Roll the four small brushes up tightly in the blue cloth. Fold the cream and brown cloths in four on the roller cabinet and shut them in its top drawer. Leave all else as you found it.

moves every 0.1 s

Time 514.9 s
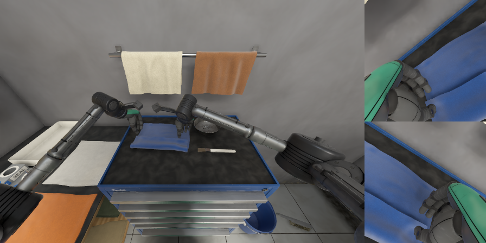C538 R500601357491599494510506599025t515527624i521567626m504567625r487567622l472569609e575564295 L444601363509599492491493401021t515471624i521435625m504435625r487435622l473433609e402581272 E500536

R533500491502499498500t500496500e531498490 L488497504501499496500
R532500490502499498500m500501500 L488497503501499496500
R531500490501499497500 L487497503501499497500
R530500490501499497500 L488497504501500497500
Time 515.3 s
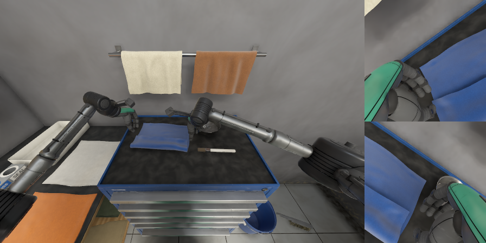C538 R512601354494600497508504600030t515524624i521569626m504570625r487570622l472572609e587563291 L439599364514599494492495400021t515471624i521435625m504435625r487435622l473433609e399580270 E500536

R531500490501499497500 L488497504501500496500
R531501490501499497500 L488497504501499496500
R531501491501498497500 L488497503501499496500
R529501491501498498500 L488498503501499496500
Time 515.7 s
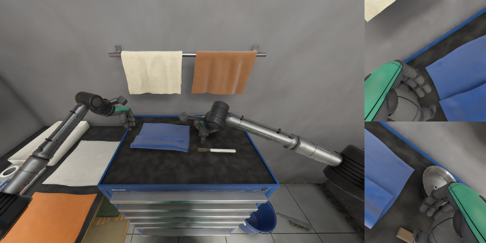C538 R525601350498600499506501600030t515524624i521569626m504570625r487570622l472572609e597563284 L435598366520598495493496400021t515471624i521435625m504435625r487435622l473433609e398580269 E500536

R526503491501499498500 L487498504501499497500
R522505492e518495485 L488498504501499497500
R518507494e515495487 L488497504501499496500
R515509495 L488498504501500496500
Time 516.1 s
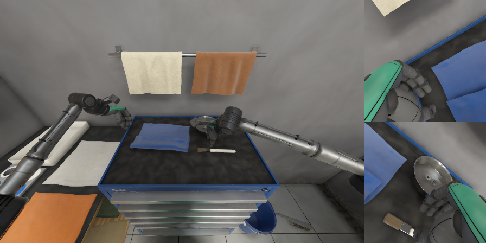C538 R534604347500600500506500600030t515524624i521569626m504570625r487570622l472572609e605561278 L430598368525597496494498400021t515471624i521435625m504435625r487435622l473433609e397580268 E500536

R514511495 L487498504501500496500
R514510495 L488497504501499497500
R513509495 L488497503501499497500
R512509495 L489497503501499497500
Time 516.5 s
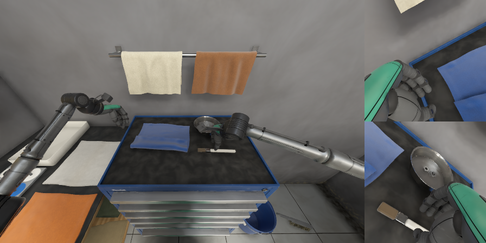C538 R539608345500600500506500600030t515524624i521569626m504570625r487570622l472572609e609561273 L425597369529596498494500400021t515471624i521435625m504435625r487435622l473433609e396579268 E500536

R508506496 L492499502
L497499501
hold
R500500500
hold
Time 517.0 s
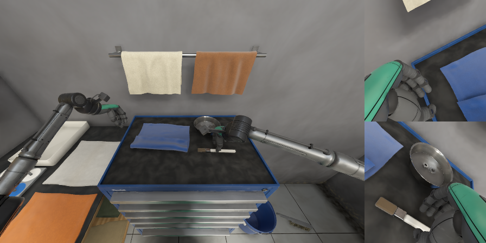C538 R541609344500600500506500600030t515524624i521569626m504570625r487570622l472572609e610561272 L424597370530595498495500400021t515471624i521435625m504435625r487435622l473433609e396579267 E500536

R500502500 L500500500500500499500
R500506500
R500510500
R500512500
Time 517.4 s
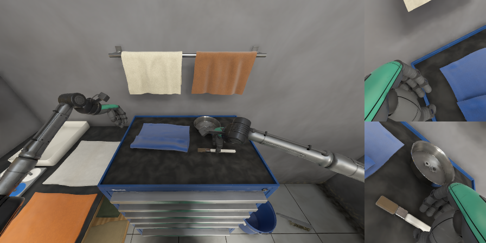C538 R541611344500600500506500600030t515524624i521569626m504570625r487570622l472572609e610562271 L424597370531595498495500400021t515471624i521435625m504435625r487435622l473433609e396579268 E500536

R500512500
R500511500
R500508500
R500505499
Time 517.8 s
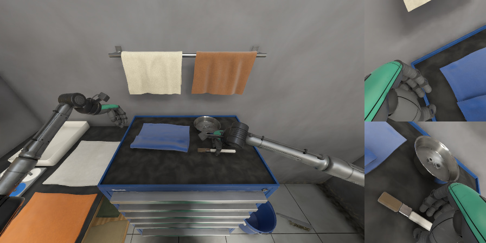C538 R541616344500600500506500600030t515524624i521569626m504570625r487570622l472572609e610564271 L424597370531595498495500400021t515471624i521435625m504435625r487435622l473433609e396579267 E500536

hold
hold
Rt500505500i500494500m500495500r500495500l500495500
hold
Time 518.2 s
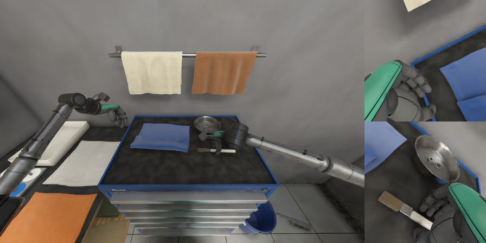C538 R541616344500600500506500600029t515525624i521570626m504569625r487569622l472571609e610564271 L424597370531595498495500400021t515471624i521435625m504435625r487435622l473433609e396579268 E500536

Ri500493499m500495500r500495500l500495500
Rt500504500i500493499m500495500r500495500l500495500
Rt500503500i500494500m500495500r500495500l500495500
R500500500t500503500m500495500r500495500l500495500
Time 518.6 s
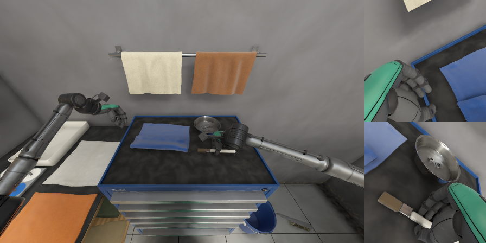C538 R541616344500600500506500600016t515530624i521561625m504562625r487562622l472564609e610564271 L424597370531595498495500400021t515471624i521435625m504435625r487435622l473433609e396579268 E500536

Rt500504500i500496500m500495500r500494500l500495500
Rt500504500i500494500m500495500r500494500l500495500
Rt500499500i500494500m500497500r500494500l501495500
Rt500503499i500498499m500500499l501495500
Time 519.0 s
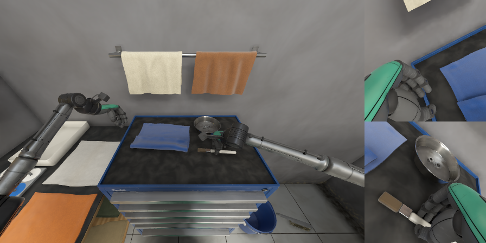C538 R541616344500600500506500600011t515531625i521557626m504557626r487556622l472558609e610564271 L424597370531595498495500400021t515471624i521435625m504435625r487435622l473433609e396579267 E500536

Rt500508498i500497498m500500499r500499499
Rt501514496i499496498m500498499r500499499l500498500
Rt501514496i499495498
Rt500513496i499494498m500497499l500499500
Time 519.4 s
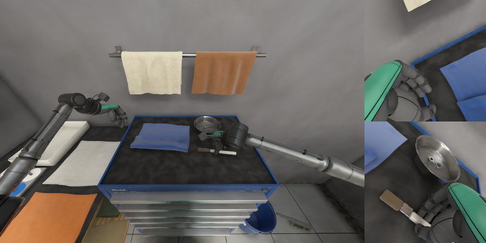C538 R541616344500600500506500600009t516533624i521558626m504557625r487555622l473554609e610564271 L424597370531595498495500400021t515471624i521435625m504435625r487435622l473433609e396579268 E500536

Ri500493498
Rt500512497
hold
hold
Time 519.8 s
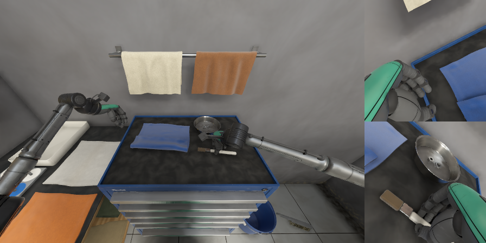C538 R541616344500600500506500600009t516533624i521558626m504557625r487555622l473553609e610564271 L424597370531595498495500400021t515471624i521435625m504435625r487435622l473433609e396579268 E500536

hold
hold
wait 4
R500496500
R500492500
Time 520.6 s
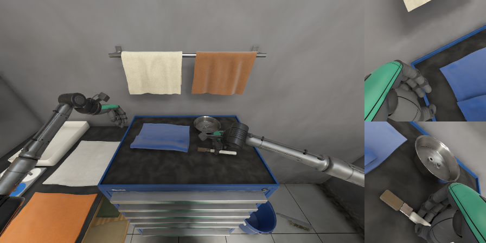C538 R541615344500600500506500600009t516533624i521558626m504557625r487555622l473553609e610564271 L424597370531595498495500400021t515471624i521435625m504435625r487435622l473433609e396579268 E500536

R500489501
R500489500
R500488500
R500488500
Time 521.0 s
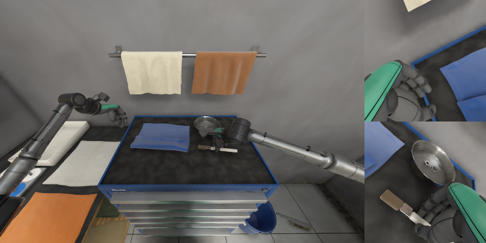C538 R541611344500600500506500600009t516533624i521558626m504557625r487555622l473553609e610563271 L424597370531595498495500400021t515471624i521435625m504435625r487435622l473433609e396579268 E500536

R500489500t499512496
R500489500
R500489500
R500490500
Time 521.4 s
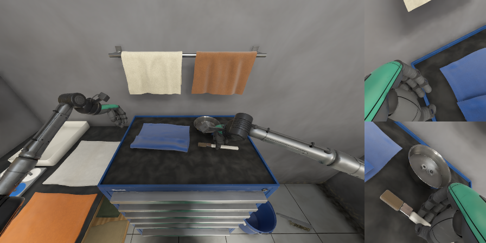C538 R540606344500600500506500600009t516533624i521558626m504557625r487555622l473553609e610561272 L424597370531595498495500400021t515471624i521435625m504435625r487435622l473433609e396579267 E500536

R500493500
hold
hold
hold
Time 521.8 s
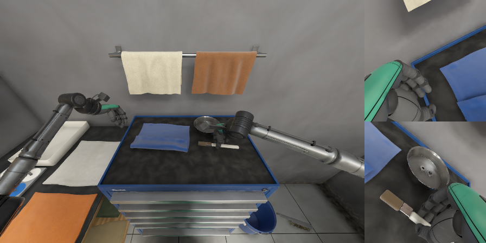C538 R540605344500600500506500600009t516533624i521558626m504557625r487555622l473553609e610561272 L424597370531595498495500400021t515471624i521435625m504435625r487435622l473433609e396579267 E500536

R486499503e492500511
R472498506501500500500
R464497507
R464497507
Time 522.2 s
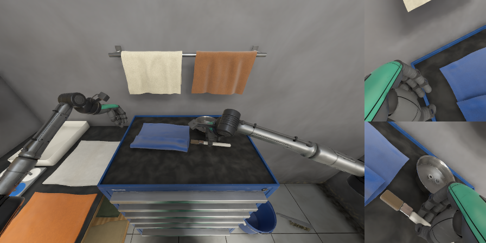C538 R530604346500600500506500600009t516533624i521558626m504557625r487555622l473553609e604562278 L424596370531595498495500400021t515471624i521435625m504435625r487435622l473433609e396579267 E500536

R464497507
R464497507
R465497507t498511497i499492497m500496499r501498500
R465497507
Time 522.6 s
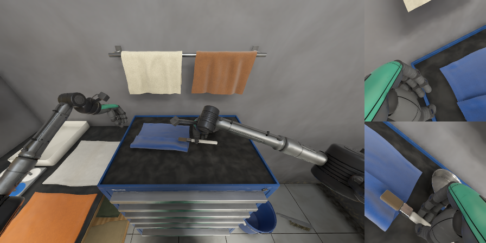C538 R516603350500600500506500600009t515533624i521558626m504557625r487555622l473553609e592565287 L424596370531595498495500400021t515471624i521435625m504435625r487435622l473433609e396579268 E500536

R466498507e470499517
R467498507
R469499506
R471501505
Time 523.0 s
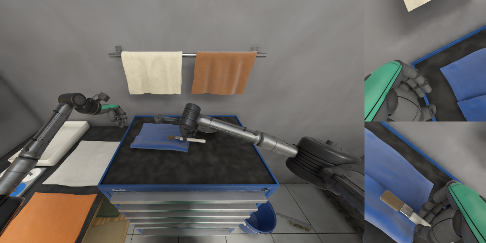C538 R502603352500600500506500600009t515532625i520557626m504556625r487555622l473553609e581565293 L424597370531595498495500400021t515471624i521435625m504435625r487435622l473433609e396579267 E500536

R473502505
R474502505501500500500
R475502505
R474502505t500512496i500494498m500497498
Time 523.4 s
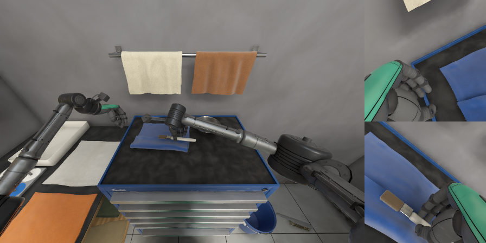C538 R492604355500600500506500600009t515532625i521557626m504556625r487555622l473553609e570565296 L424597370531595498495500400021t515471624i521435625m504435625r487435622l473433609e396579267 E500536

R474502505e475497506
R474502505e475496505
R475503505e475497504
R474502505
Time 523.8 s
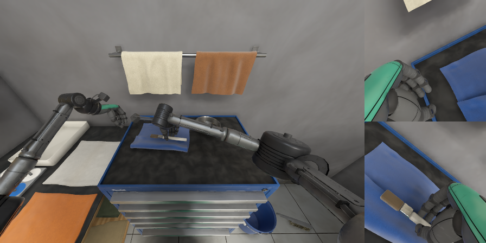C538 R481606357500600500506500600009t515533624i521557626m504557625r487555622l473553609e560564298 L424597370531595498495500400021t515471624i521435625m504435625r487435622l473433609e396579267 E500536

R474502505
R474502505
R475503505
R476502504e475491501
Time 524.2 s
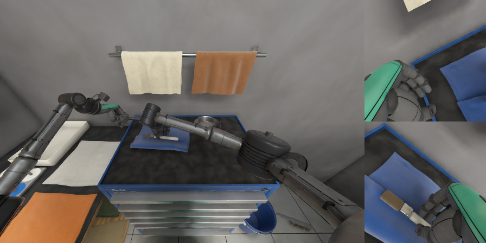C538 R471607359500600500506500600009t515533624i521557626m504557625r487555622l473553609e549563298 L424596370531595498495500400021t515471624i521435625m504435625r487435622l473433609e396579267 E500536

R484501502
R494500501
hold
hold
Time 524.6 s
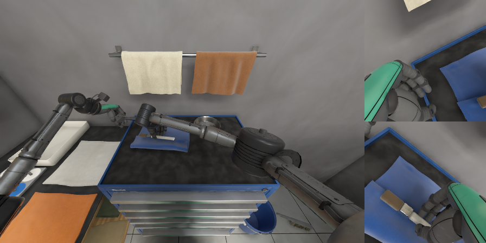C538 R468607359500600500506500600009t515533624i521557626m504557625r487555622l473553609e545561298 L424597370531595498495500400021t515471624i521435625m504435625r487435622l473433609e396579267 E500536

hold
R501501501500498500500
R501502502500497500500
R502503502500497500500
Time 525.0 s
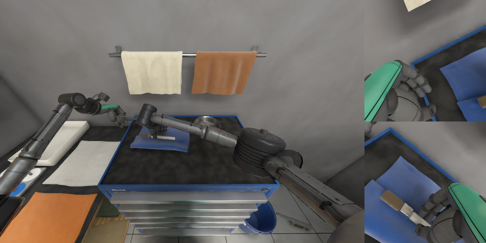C538 R468608360500600500503500600009t515533624i521557626m504557625r487555622l473553609e545562298 L424597370531595498495500400021t515471624i521435625m504435625r487435622l473433609e396579268 E500536

R503503502500497500500
R503503502500496500500
R503503503
R502502502500498500500
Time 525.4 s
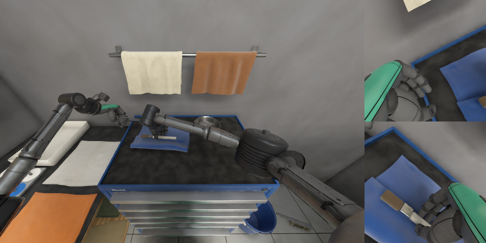C538 R470609361500600500499500600009t515533624i521557626m504557625r487555622l473553609e547562298 L424597370531595498495500400021t515471624i521435625m504435625r487435622l473433609e396579267 E500536

hold
hold
hold
R500501499t500511497r500497499
R500502499
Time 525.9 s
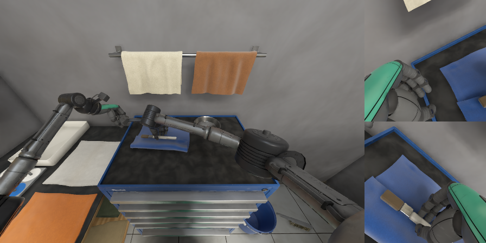C538 R470610361500600500498500600009t515532624i521557626m504556625r487555622l473553609e547562298 L424597370531595498495500400021t515471624i521435625m504435625r487435622l473433609e396579268 E500536

R500503500
R499502500
R499503500
R500503499
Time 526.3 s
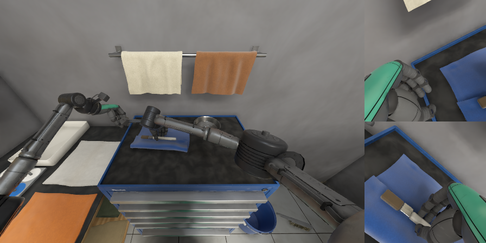C538 R469611361500600500498500600009t515532624i521557626m504556625r487554622l473553609e547563298 L424597370531595498495500400021t515471624i521435625m504435625r487435622l473433609e396579267 E500536

R500503499
R500503500t501513496i500493497r501497499
R500504500
R501499500
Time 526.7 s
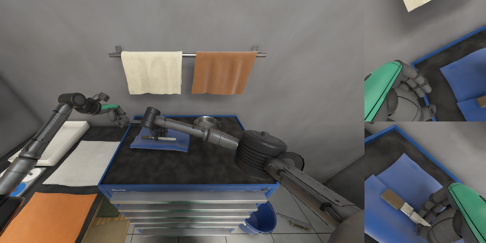C538 R469612361500600501498499600009t516533624i521558625m504556625r488554622l473553609e547563298 L424597370531595498495500400021t515471624i521435625m504435625r487435622l473433609e396579268 E500536

R500498499
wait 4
Rt500511497i499494498m500498499r500499499l500501500
Rt499505498i500499499m500503500r500504500l499506501
Rt499498500i500505500m500507501r500506500l500508500
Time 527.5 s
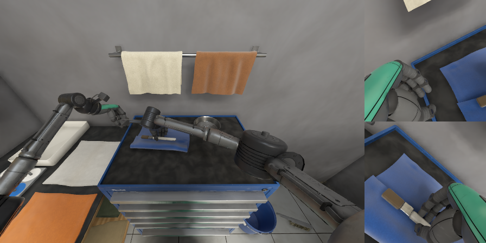C538 R469611361500600500498500600010t516533624i521558625m504557625r488555622l472555609e547563298 L424597370531595498495500400021t515471624i521435625m504435625r487435622l473433609e396579268 E500536

Rt499495500i500507500m500508500r500510500l500511500
Ri500506500m500507500r500509499l501507499
Rm500503500l500507500
Ri500501500r500503500
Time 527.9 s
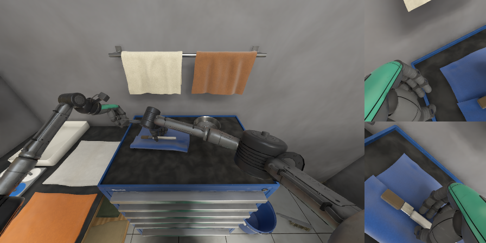C538 R469611361500600500498500600022t515528624i521565625m504565625r488565621l473566609e547563298 L424597370531595498495500400021t515471624i521435625m504435625r487435622l473433609e396579267 E500536

Rl500502500
hold
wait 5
R501495500500501500500
R501490500
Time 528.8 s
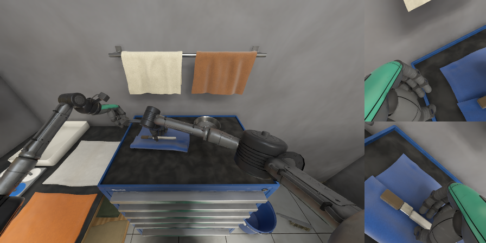C538 R469610361500600500499500600022t515528624i521565625m504565625r488566622l473568609e547563298 L424597370531595498495500400021t515471624i521435625m504435625r487435622l473433609e396579267 E500536

R500487500
R500488500
R500488500499501501500
R501488500
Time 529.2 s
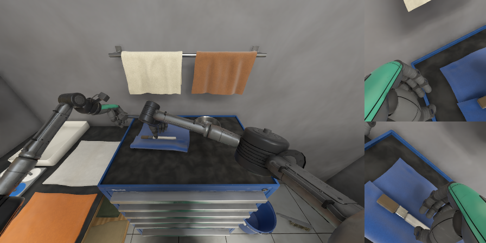C538 R470605361499600500500500600022t515528624i521565625m504565625r488566622l473568609e547561299 L424597370531595498495500400021t515471624i521435625m504435625r487435622l473433609e396579268 E500536

R500487500
R500488500
R500492499500501500500
hold
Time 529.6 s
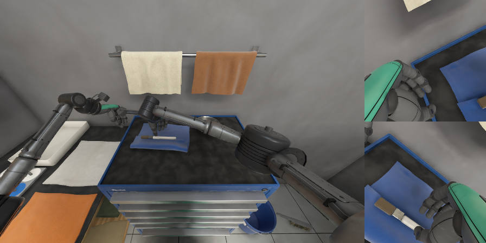C538 R470602361499600499501501600022t515528624i521565625m504565625r488566622l473568609e547560299 L424597370531595498495500400021t515471624i521435625m504435625r487435622l473433609e396579268 E500536

hold
hold
R509500508500501501500 L506503505500500502500
R518501515500501502500 L513506510500501503500
R524502519500502502500 L517508513500501504500
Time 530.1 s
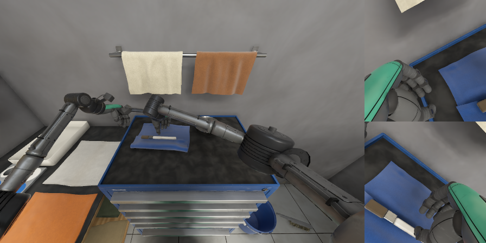C538 R474602365497600500502501600022t515528624i521565625m504565625r488566622l473568609e549560300 L427598372529596498494500400021t515471624i521435625m504435625r487435622l473433609e398579270 E500536

R524502519500502502500 L517508513501501504500
R523501519501502502500 L517508513501500504500
R523501518501502502500e515498501 L516507513501500504500
R522502517500502502500 L516507513500501504500
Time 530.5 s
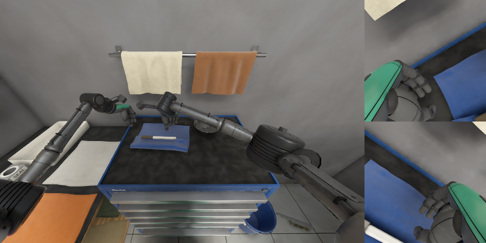C538 R483602372495600500505500600022t515528624i521565625m504565625r488566622l473568609e555560300 L433602378523597499493500400021t515471624i521435625m504435625r487435622l473433609e403579274 E500536

R521502517500502502500 L516508512500501504500
R519504517500502502500 L516508512501501504500
R516505516 L516508513501500504500
R513507514500501501500 L516508513501500505500
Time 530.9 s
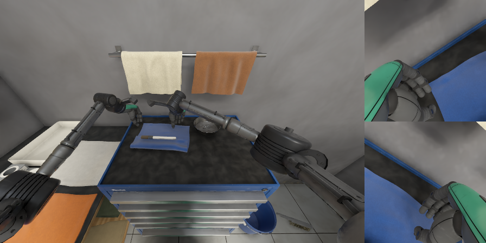C538 R490604379492600500507500600022t515528624i521565625m504565625r488566622l473568609e558560299 L440605383518598498492500400021t515471624i521435625m504435625r487435622l473433609e408579279 E500536

R511508513501501501500 L516507513501501505500
R510510513 L515508512501501504500
R510510513 L516508512500501504500
R508510513500501501500 L516508512500500504500
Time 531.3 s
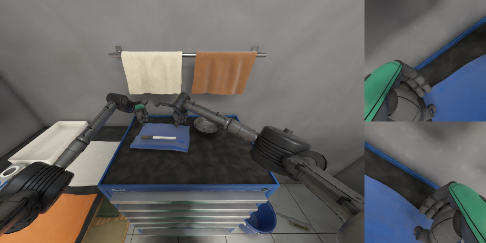C538 R494608384492600501508500600022t515528624i521565625m504565625r488566622l473568609e558561299 L446609388512599498491499400021t515471624i521435625m504435625r487435622l473433609e414577284 E500536

R508509512 L515506512501500504500
R505505507 L509504508
R502501502 L504502503
hold
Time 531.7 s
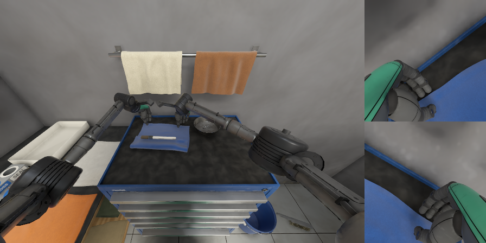C538 R496610387491600501509500600022t515528624i521565625m504565625r488566622l473568609e557562299 L449610391509600499491500400021t515471624i521435625m504435625r487435622l473433609e419576287 E500536

hold
hold
R500503500 L500503500
R500507500 L500506500
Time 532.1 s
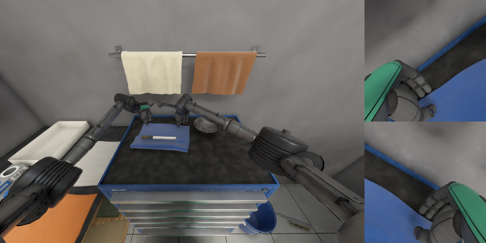C538 R496611387491600501509500600022t515528624i521565625m504565625r488566622l473568609e557562299 L449611391509600499491500400021t515471624i521435625m504435625r487435622l473433609e419576287 E500536

R500509499 L500509500
R500509499 L500509499500500501500
R500508499500501500500 L500508499
R500508499 L500507500
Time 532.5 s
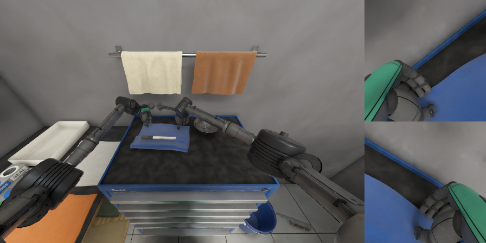C538 R496615386491600501510500600022t515528624i521565625m504565625r488566622l473568609e557563299 L449615391508600499491500400021t515471624i521435625m504435625r487435622l473433609e419578286 E500536

hold
R500502500 L500502500
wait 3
R500501500t500501500 L500501500
R500502500 L500503500
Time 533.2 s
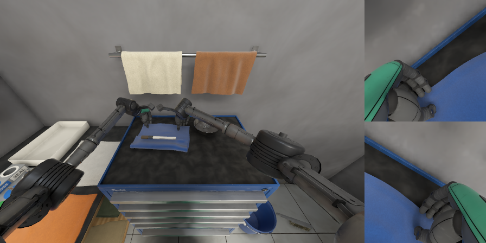C538 R496616386491600501510500600022t515528624i521565625m504565625r488566622l473568609e556564298 L449615391508600499491500400020t515471624i521435625m504436625r487435622l473433609e419578286 E500536

Rm501501500
L500503500
R500502500m501501501 L500503500m500500501
hold
Rt499500501
Rm500501501
Rt500502500i500498500m499498500r500497500l500498500 Lt500497500i500501500m500503500r500503500l500502500
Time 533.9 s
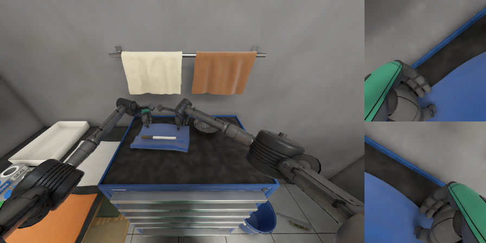C538 R496616387491600501510500600021t515529625i521565625m505565625r488566622l473568609e556564299 L449616391508600500491501400020t515471624i521436625m504436625r487435622l473433609e419578287 E500536

Rt500506500i500495500m499495500r500495500l500495500 Lt500495500i500503500m500505500r500505500l500504500
Rt500507499r500495500 L500504500r500506500
Ri500495500m500495500r500495500l500495500 Lt500495500i500504500m500504500r500506500l500504500
R500503500t500505500i500495500m500495500r500495500l500495500 Lt500495500i500503500m500504500r500506500l500504500
